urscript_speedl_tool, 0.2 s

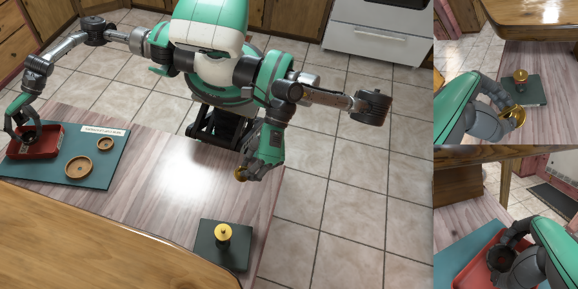R -604 809 648, 17 86 -48, -94 0 -35, 46, tips 15 17 125, 24 78 125, 6 78 125, -10 42 58, -22 41 53. L 71 711 453, -46 89 -4, -11 -1 99, 12, tips 15 -33 124, 23 -59 125, 7 -61 125, -10 -43 56, -22 -42 51. Base. Camera 887, 0 80 60, 100 1 0

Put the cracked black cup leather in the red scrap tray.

speedl(in_tool([-0.001, 0.000, 0.002, 0.00, 0.00, 0.00]), a=5) # right
rq_move(174) # right
set_thumb([0.000, 0.000, 0.000]) # right
set_index([0.000, 0.000, 0.000]) # right
set_middle([0.000, 0.000, 0.000]) # right
set_ring([0.000, 0.000, 0.000]) # right
set_little([0.000, 0.000, 0.000]) # right
speedl(in_tool([0.000, 0.000, 0.000, 0.00, 0.00, 0.00]), a=5) # left
rq_move(255) # left
set_thumb([0.003, 0.008, 0.005]) # left
set_index([0.005, -0.006, 0.002]) # left
set_middle([0.000, 0.000, 0.000]) # left
set_ring([0.000, 0.000, 0.000]) # left
set_little([0.000, 0.000, 0.000]) # left
set_base([0.000, 0.000, 0.00])
